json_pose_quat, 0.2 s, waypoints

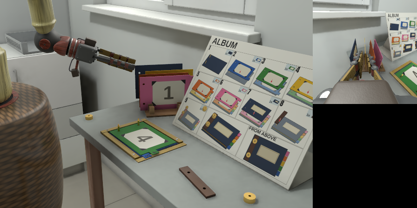R 540 125 149, 80 -49 -34, -51 -86 5, 13. Base. Camera -108 -814 452, 59 72 -37, 77 -63 0
{"arm": {"position": [0.540, 0.125, 0.149], "rotation": [0.171, 0.792, -0.203, 0.549], "gripper": 0.013}, "base": [0.000, 0.000, 0.000]}

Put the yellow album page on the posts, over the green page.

{"arm": {"position": [0.553, 0.115, 0.125], "rotation": [0.167, 0.794, -0.206, 0.547]}}
